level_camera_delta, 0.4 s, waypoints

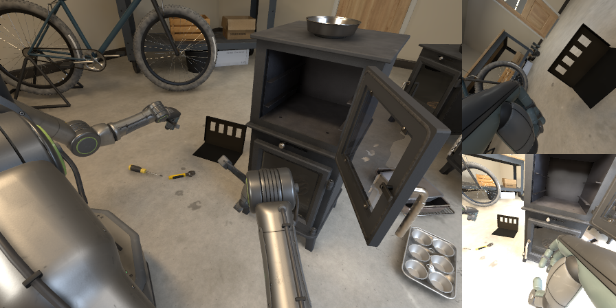R 53 487 461, -34 90 25, 59 0 81, 11, tips 21 35 128, 21 76 130, 8 52 89, -12 48 78, -26 46 71. L -296 692 1169, -24 91 34, -39 23 -89, 0, tips 25 -52 95, 20 -57 148, 7 -52 89, -12 -48 78, -27 -46 71. Camera 921, 2 59 81, 100 -3 0

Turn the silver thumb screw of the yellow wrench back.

R500390500500500500499t500500500i500500500m500500500r500500499l500500500 L500390500t499500500i500500500m500500500r500500500l500500500
